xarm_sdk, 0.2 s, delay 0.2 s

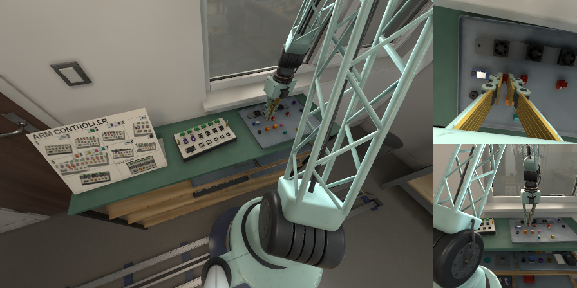R 569 -315 874, 0 0 -100, 3 -100 0, 13. Base. Camera 49 187 1495, 55 -18 -82, -31 -95 0
arm.set_servo_cartesian([569.4, -315.2, 874.4, 179.9, 0.1, 1.9])
arm.set_gripper_position(61)
base.move(0.0, 0.0, 0.0)

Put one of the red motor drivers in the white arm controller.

arm.set_servo_cartesian([567.9, -263.2, 956.0, 179.8, -0.1, 2.8])
arm.set_gripper_position(33)
